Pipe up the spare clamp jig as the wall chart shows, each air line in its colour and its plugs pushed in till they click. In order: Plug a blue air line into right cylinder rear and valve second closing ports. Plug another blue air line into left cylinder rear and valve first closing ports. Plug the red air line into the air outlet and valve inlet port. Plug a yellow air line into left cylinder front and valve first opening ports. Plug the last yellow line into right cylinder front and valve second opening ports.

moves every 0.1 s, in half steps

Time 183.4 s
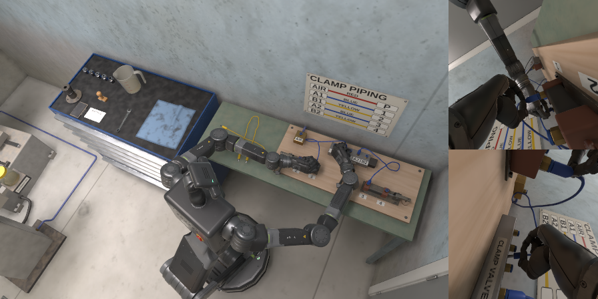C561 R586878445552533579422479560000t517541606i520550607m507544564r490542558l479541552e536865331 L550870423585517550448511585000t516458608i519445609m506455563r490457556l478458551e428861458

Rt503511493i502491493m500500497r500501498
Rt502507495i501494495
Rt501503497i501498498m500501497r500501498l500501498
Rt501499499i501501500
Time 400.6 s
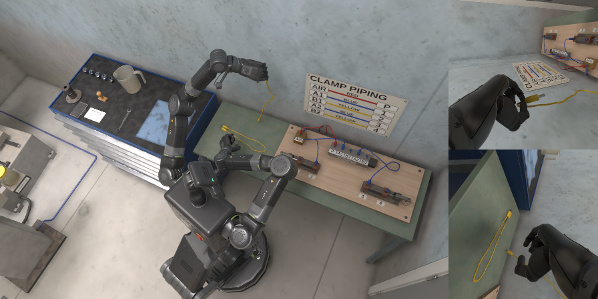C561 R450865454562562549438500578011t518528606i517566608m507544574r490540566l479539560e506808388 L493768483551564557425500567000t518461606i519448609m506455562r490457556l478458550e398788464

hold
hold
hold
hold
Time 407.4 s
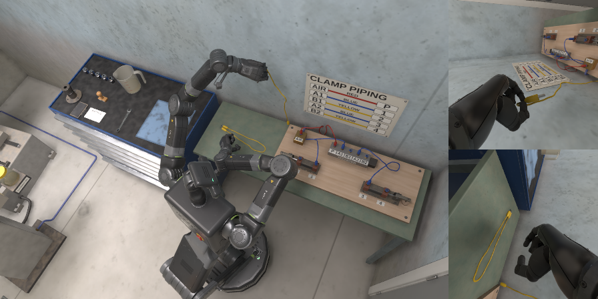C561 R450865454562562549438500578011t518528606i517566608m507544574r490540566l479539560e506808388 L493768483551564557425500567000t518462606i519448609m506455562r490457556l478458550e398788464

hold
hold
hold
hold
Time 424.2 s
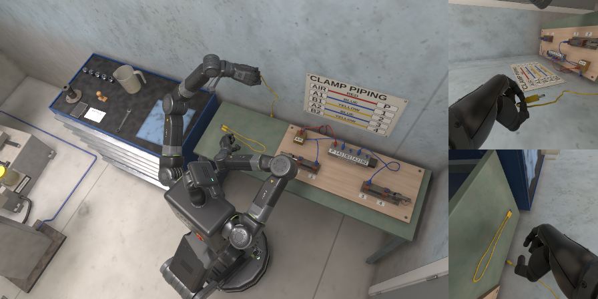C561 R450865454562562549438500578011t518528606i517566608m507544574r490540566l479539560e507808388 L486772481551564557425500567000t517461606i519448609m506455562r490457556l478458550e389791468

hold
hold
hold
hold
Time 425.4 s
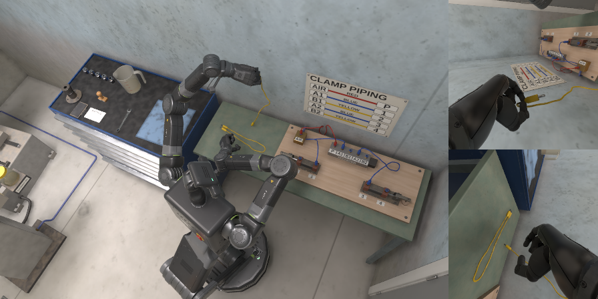C561 R450865454562562549438500578011t518528606i517566608m507544574r490540566l479539560e507808388 L486772481551564557425500567000t517461606i519448609m506455562r490457556l478458550e389791468

hold
hold
hold
hold
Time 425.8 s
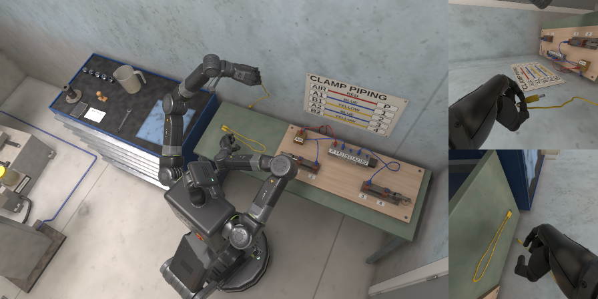C561 R450865454562562549438500578011t518528606i517566608m507544574r490540566l479539560e507808388 L486772481551564557425500567000t517461606i519448609m506455562r490457556l478458550e389791468

hold
hold
hold
hold
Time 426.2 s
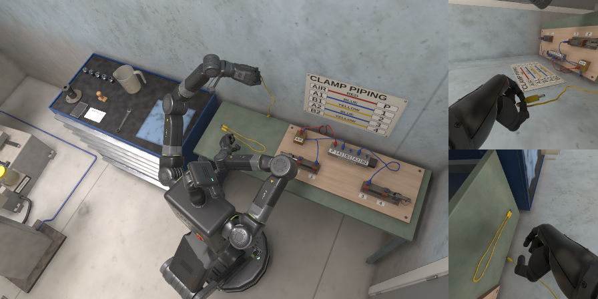C561 R450865454562562549438500578011t518528606i517566608m507544574r490540566l479539560e507808388 L486772481551564557425500567000t517461606i519448609m506455562r490457556l478458550e389791468

hold
hold
hold
hold
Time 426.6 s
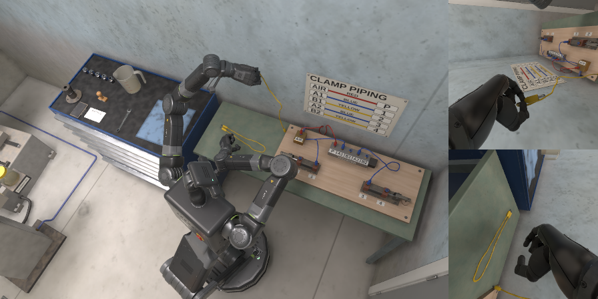C561 R450865454562562549438500578011t518528606i517566608m507544574r490540566l479539560e507808388 L486772481551564557425500567000t517461606i519448609m506455562r490457556l478458550e389791468

hold
hold
hold
hold
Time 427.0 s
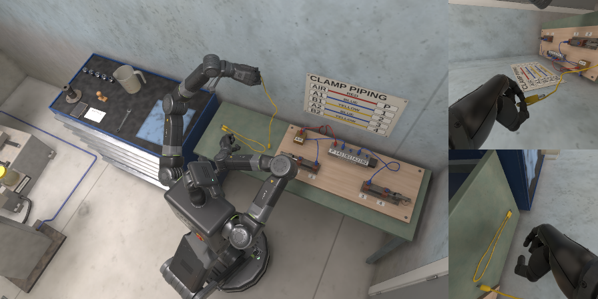C561 R450865454562562549438500578011t518528606i517566608m507544574r490540566l479539560e507808388 L486772481551564557425500567000t517461606i519448609m506455562r490457556l478458550e389791468

hold
hold
hold
hold
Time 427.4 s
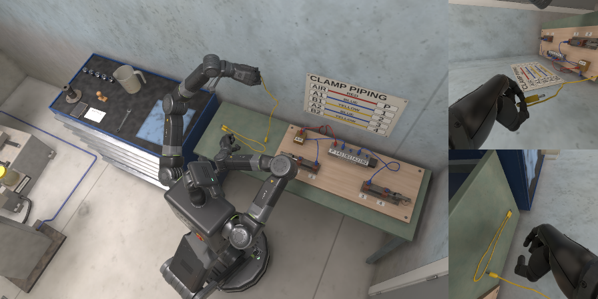C561 R450865454562562549438500578011t518528606i517566608m507544574r490540566l479539560e507808388 L486772481551564557425500567000t517461606i519448609m506455562r490457556l478458550e389791468

hold
hold
hold
hold
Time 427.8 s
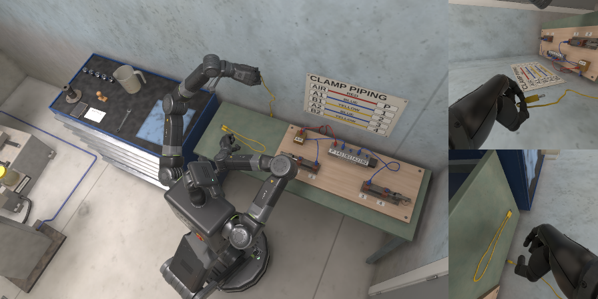C561 R450865454562562549438500578011t518528606i517566608m507544574r490540566l479539560e507808388 L486772481551564557425500567000t517461606i519448609m506455562r490457556l478458550e389791468

hold
hold
hold
hold
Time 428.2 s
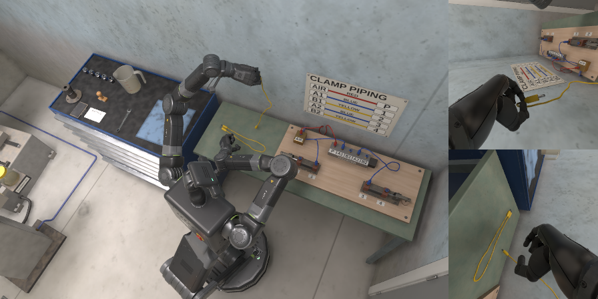C561 R450865454562562549438500578011t518528606i517566608m507544574r490540566l479539560e507808388 L486772481551564557425500567000t517461606i519448609m506455562r490457556l478458550e389791468

hold
hold
hold
hold
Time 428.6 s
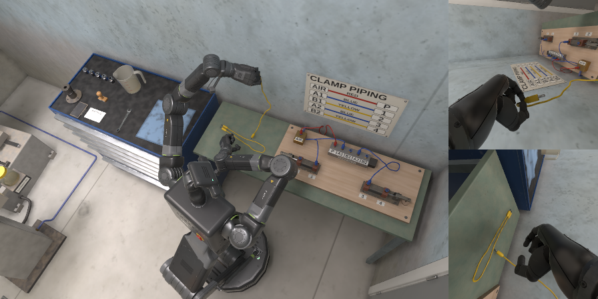C561 R450865454562562549438500578011t518528606i517566608m507544574r490540566l479539560e507808388 L486772481551564557425500567000t517461606i519448609m506455562r490457556l478458550e389791468

hold
hold
hold
hold
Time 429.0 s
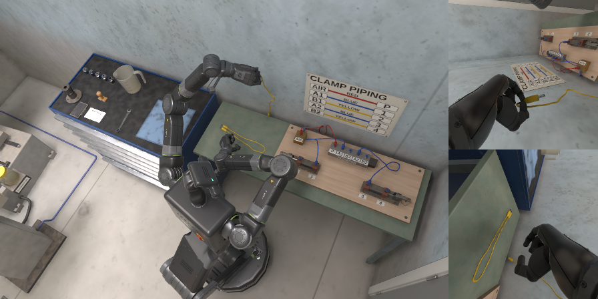C561 R450865454562562549438500578011t518528606i517566608m507544574r490540566l479539560e507808388 L486772481551564557425500567000t517461606i519448609m506455562r490457556l478458550e389791468

hold
hold
hold
hold
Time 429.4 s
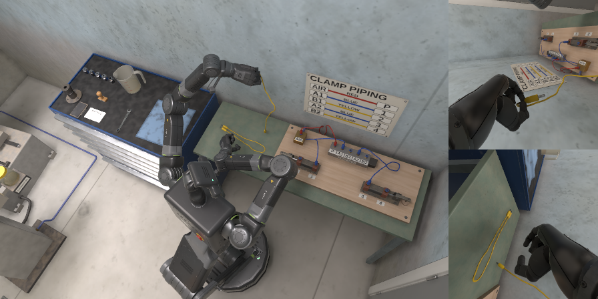C561 R450865454562562549438500578011t518528606i517566608m507544574r490540566l479539560e507808388 L486772481551564557425500567000t517461606i519448609m506455562r490457556l478458550e389791468

hold
hold
hold
hold
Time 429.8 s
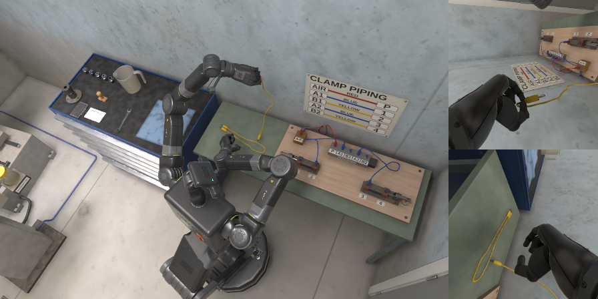C561 R450865454562562549438500578011t518528606i517566608m507544574r490540566l479539560e507808388 L486772481551564557425500567000t517461606i519448609m506455562r490457556l478458550e389791468

hold
hold
hold
hold
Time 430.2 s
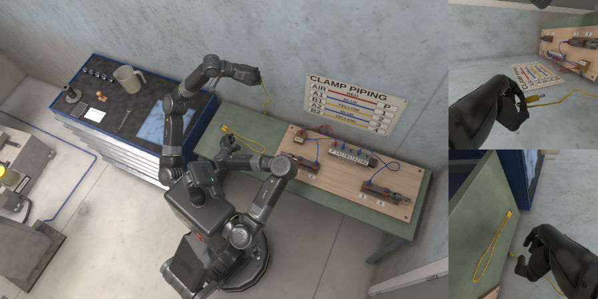C561 R450865454562562549438500578011t518528606i517566608m507544574r490540566l479539560e507808388 L486772481551564557425500567000t517461606i519448609m506455562r490457556l478458550e389791468

hold
hold
hold
hold
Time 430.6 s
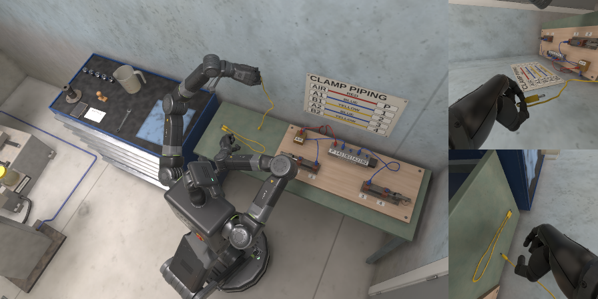C561 R450865454562562549438500578011t518528606i517566608m507544574r490540566l479539560e507808388 L486772481551564557425500567000t517461606i519448609m506455562r490457556l478458550e389791468

hold
hold
hold
hold
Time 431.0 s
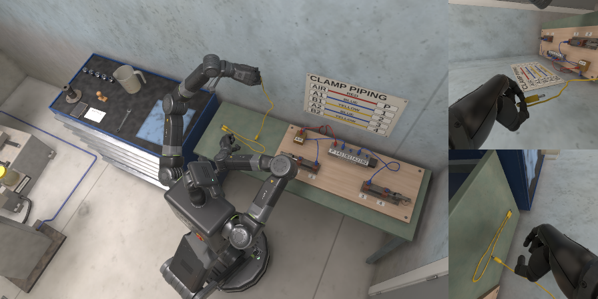C561 R450865454562562549438500578011t518528606i517566608m507544574r490540566l479539560e507808388 L486772481551564557425500567000t517461606i519448609m506455562r490457556l478458550e389791468

hold
hold
hold
hold
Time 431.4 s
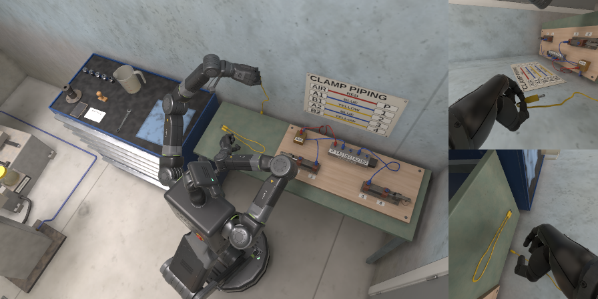C561 R450865454562562549438500578011t518528606i517566608m507544574r490540566l479539560e507808388 L486772481551564557425500567000t517461606i519448609m506455562r490457556l478458550e389791468

hold
hold
hold
hold
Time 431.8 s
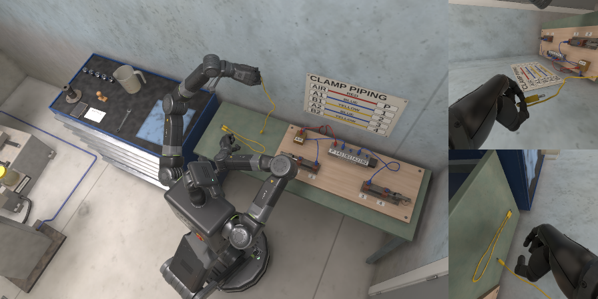C561 R450865454562562549438500578011t518528606i517566608m507544574r490540566l479539560e507808388 L486772481551564557425500567000t517461606i519448609m506455562r490457556l478458550e389791468

hold
hold
hold
hold
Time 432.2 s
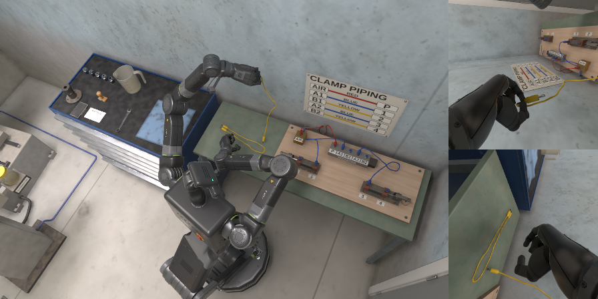C561 R450865454562562549438500578011t518528606i517566608m507544574r490540566l479539560e507808388 L486772481551564557425500567000t517461606i519448609m506455562r490457556l478458550e389791468

hold
hold
hold
hold
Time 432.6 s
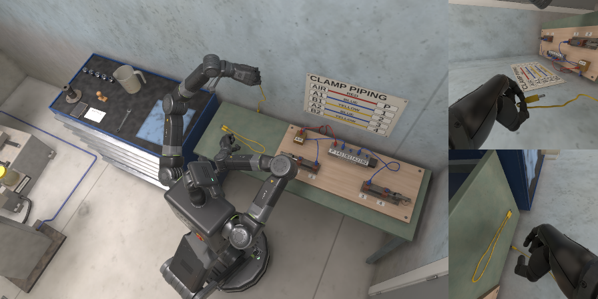C561 R450865454562562549438500578011t518528606i517566608m507544574r490540566l479539560e507808388 L486772481551564557425500567000t517461606i519448609m506455562r490457556l478458550e389791468

hold
hold
hold
hold
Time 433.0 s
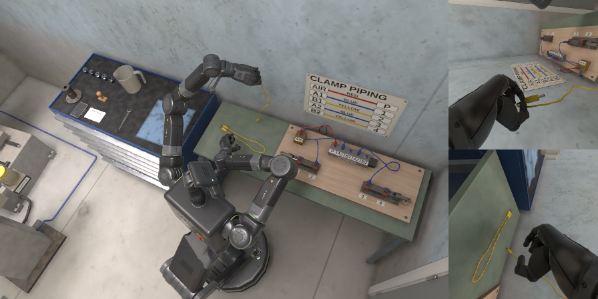C561 R450865454562562549438500578011t518528606i517566608m507544574r490540566l479539560e507808388 L486772481551564557425500567000t517461606i519448609m506455562r490457556l478458550e389791468

hold
hold
hold
hold
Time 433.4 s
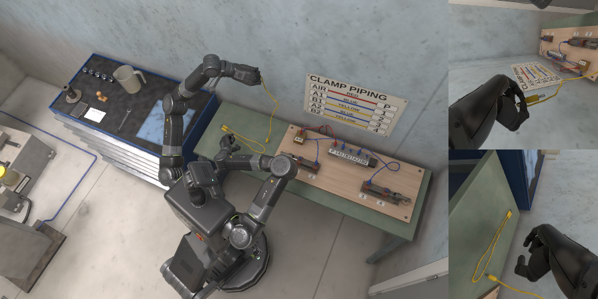C561 R450865454562562549438500578011t518528606i517566608m507544574r490540566l479539560e507808388 L486772481551564557425500567000t517461606i519448609m506455562r490457556l478458550e389791468

hold
hold
hold
hold
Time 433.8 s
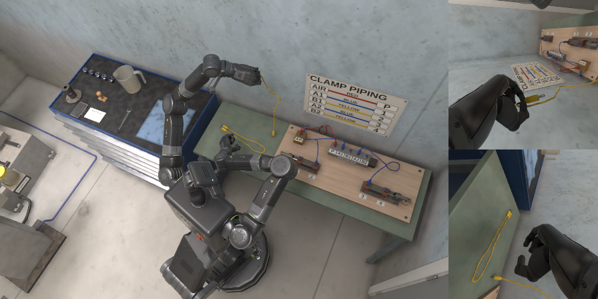C561 R450865454562562549438500578011t518528606i517566608m507544574r490540566l479539560e507808388 L486772481551564557425500567000t517461606i519448609m506455562r490457556l478458550e389791468

hold
hold
hold
hold
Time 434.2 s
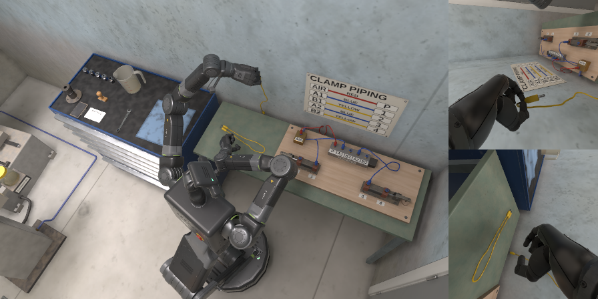C561 R450865454562562549438500578011t518528606i517566608m507544574r490540566l479539560e507808388 L486772481551564557425500567000t517461606i519448609m506455562r490457556l478458550e389791468

hold
hold
hold
hold
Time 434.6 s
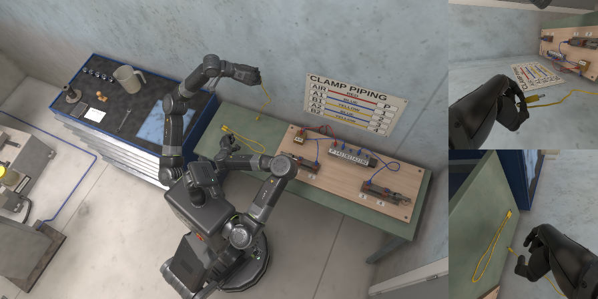C561 R450865454562562549438500578011t518528606i517566608m507544574r490540566l479539560e507808388 L486772481551564557425500567000t517461606i519448609m506455562r490457556l478458550e389791468

hold
hold
hold
hold
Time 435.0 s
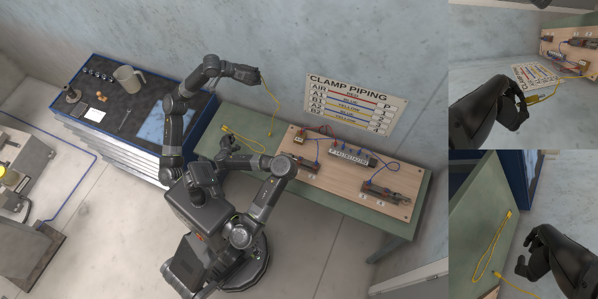C561 R450865454562562549438500578011t518528606i517566608m507544574r490540566l479539560e507808388 L486772481551564557425500567000t517461606i519448609m506455562r490457556l478458550e389791468

hold
hold
hold
hold
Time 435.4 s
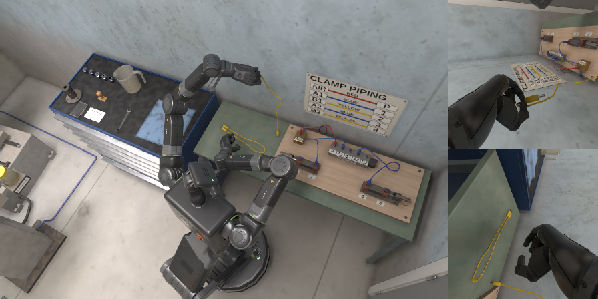C561 R450865454562562549438500578011t518528606i517566608m507544574r490540566l479539560e507808388 L486772481551564557425500567000t517461606i519448609m506455562r490457556l478458550e389791468

hold
hold
hold
hold
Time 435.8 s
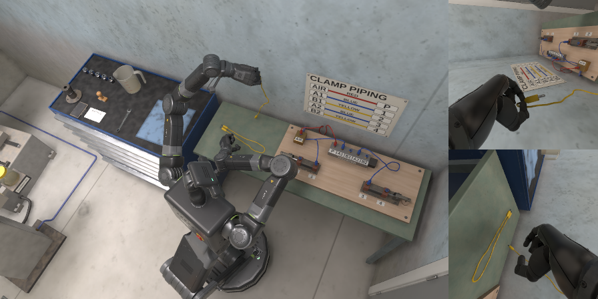C561 R450865454562562549438500578011t518528606i517566608m507544574r490540566l479539560e507808388 L486772481551564557425500567000t517461606i519448609m506455562r490457556l478458550e389791468

hold
hold
hold
hold
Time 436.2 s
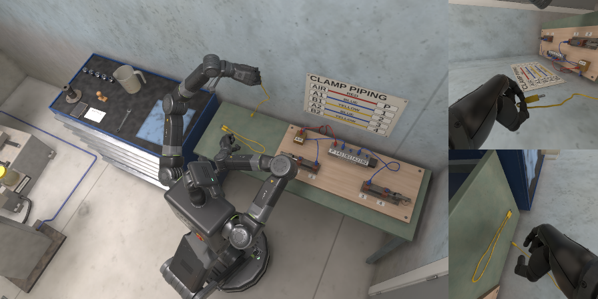C561 R450865454562562549438500578011t518528606i517566608m507544574r490540566l479539560e507808388 L486772481551564557425500567000t517461606i519448609m506455562r490457556l478458550e389791468

hold
hold
hold
hold
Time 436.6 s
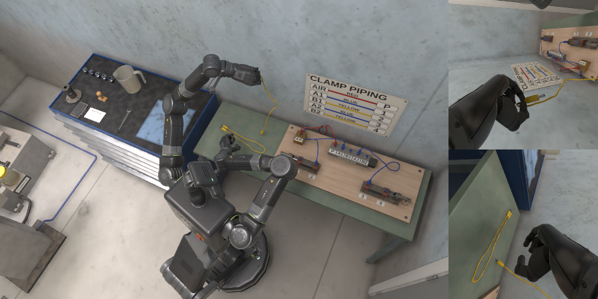C561 R450865454562562549438500578011t518528606i517566608m507544574r490540566l479539560e507808388 L486772481551564557425500567000t517461606i519448609m506455562r490457556l478458550e389791468

hold
hold
hold
hold
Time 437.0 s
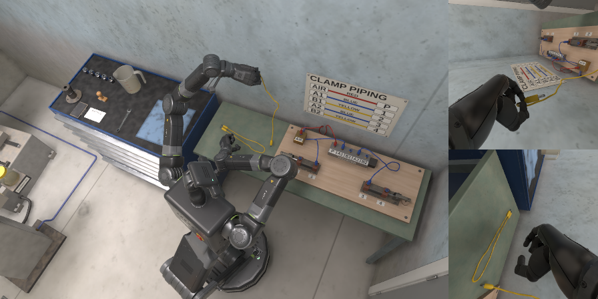C561 R450865454562562549438500578011t518528606i517566608m507544574r490540566l479539560e507808388 L486772481551564557425500567000t517461606i519448609m506455562r490457556l478458550e389791468

hold
hold
hold
hold
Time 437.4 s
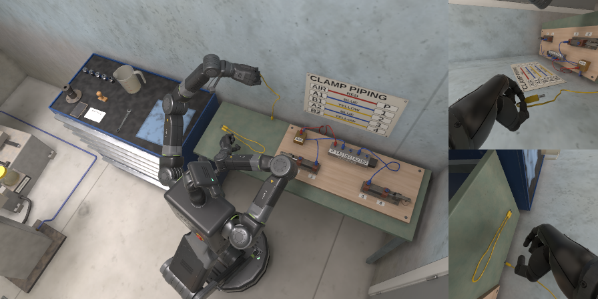C561 R450865454562562549438500578011t518528606i517566608m507544574r490540566l479539560e507808388 L486772481551564557425500567000t517461606i519448609m506455562r490457556l478458550e389791468

hold
hold
hold
hold
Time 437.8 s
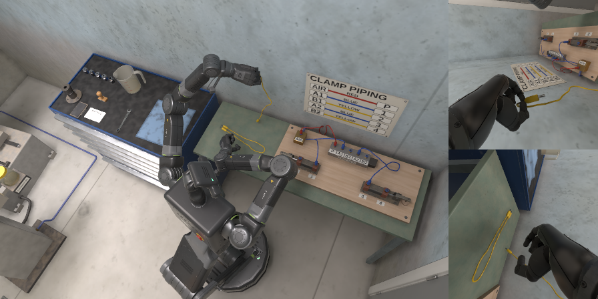C561 R450865454562562549438500578011t518528606i517566608m507544574r490540566l479539560e507808388 L486772481551564557425500567000t517461606i519448609m506455562r490457556l478458550e389791468

hold
hold
hold
hold
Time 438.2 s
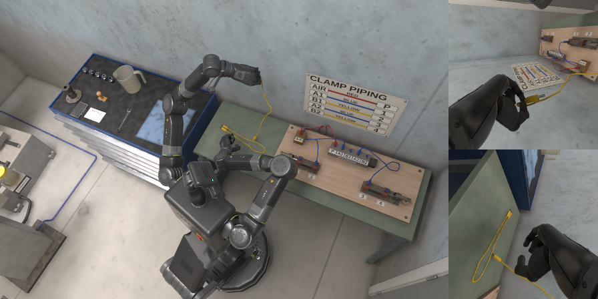C561 R450865454562562549438500578011t518528606i517566608m507544574r490540566l479539560e507808388 L486772481551564557425500567000t517461606i519448609m506455562r490457556l478458550e389791468

hold
hold
hold
hold
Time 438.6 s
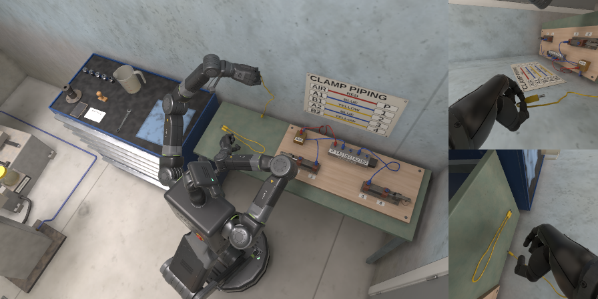C561 R450865454562562549438500578011t518528606i517566608m507544574r490540566l479539560e507808388 L486772481551564557425500567000t517461606i519448609m506455562r490457556l478458550e389791468

hold
hold
hold
hold
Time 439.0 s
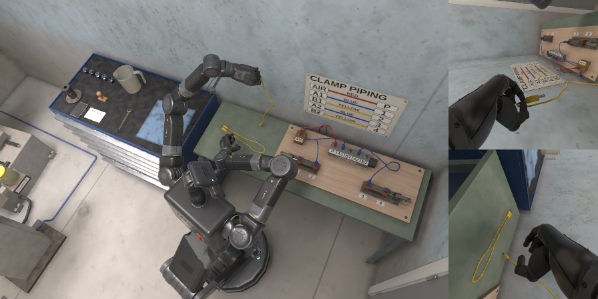C561 R450865454562562549438500578011t518528606i517566608m507544574r490540566l479539560e507808388 L486772481551564557425500567000t517461606i519448609m506455562r490457556l478458550e389791468

hold
hold
hold
hold
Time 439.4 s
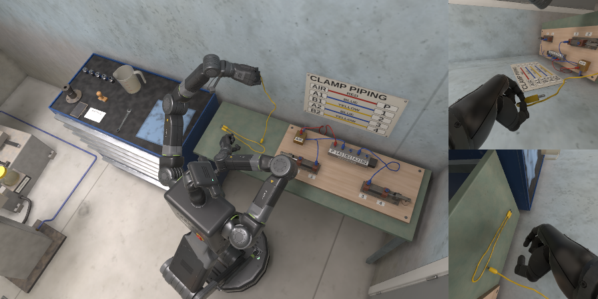C561 R450865454562562549438500578011t518528606i517566608m507544574r490540566l479539560e507808388 L486772481551564557425500567000t517461606i519448609m506455562r490457556l478458550e389791468

hold
hold
hold
hold
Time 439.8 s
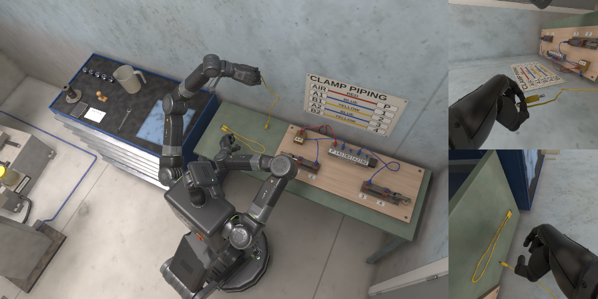C561 R450865454562562549438500578011t518528606i517566608m507544574r490540566l479539560e507808388 L486772481551564557425500567000t517461606i519448609m506455562r490457556l478458550e389791468

hold
L499500494
L497504492
L493510489
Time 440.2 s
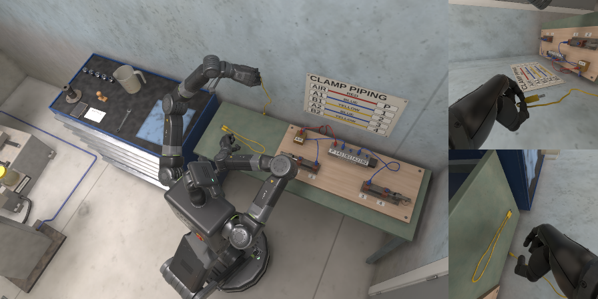C561 R450865454562562549438500578011t518528606i517566608m507544574r490540566l479539560e507808388 L485773480551564557425500567000t517461606i519448609m506455562r490457556l478458550e389792469

L488514485e477504506
L486518483e473504507
L484518483e479512510
L486520483e485516512
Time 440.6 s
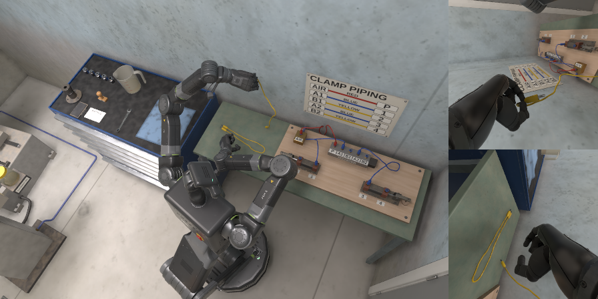C561 R450865454562562549438500578011t518528606i517566608m507544574r490540566l479539560e507808388 L482777478551564558425500566000t517461606i519448609m506455562r490457556l478458550e384794470

L486518483e481514510
L488518483e483510508
L488516485e480510506
L491514487
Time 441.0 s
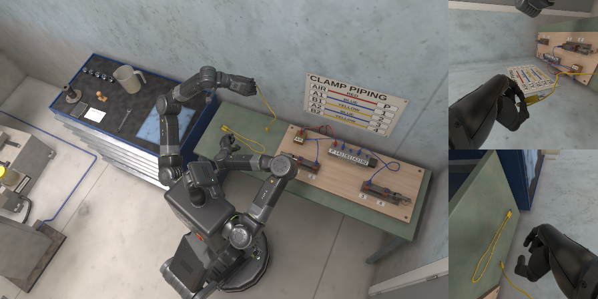C561 R450865454562562549438500578011t518528606i517566608m507544574r490540566l479539560e507808388 L480782475551564558425500566000t517461606i519448609m506455562r490457556l478458550e380796472

L493506491
hold
L500498496
hold
